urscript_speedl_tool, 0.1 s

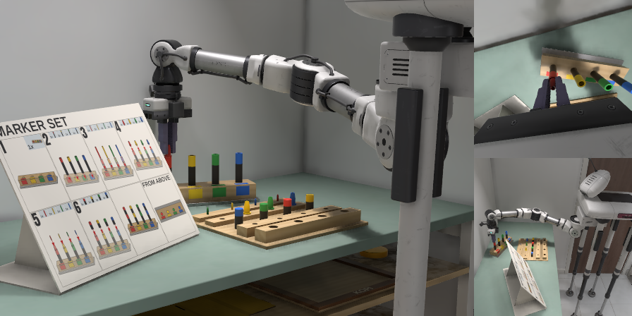R -163 293 1842, 0 100 -1, 76 1 65, 12. Base. Camera 429, 0 17 99, 100 -1 0

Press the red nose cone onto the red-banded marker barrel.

speedl(in_tool([0.001, -0.002, -0.064, 0.01, 0.05, 0.00]), a=5)
rq_move(255)
set_base([0.000, 0.000, 0.00])
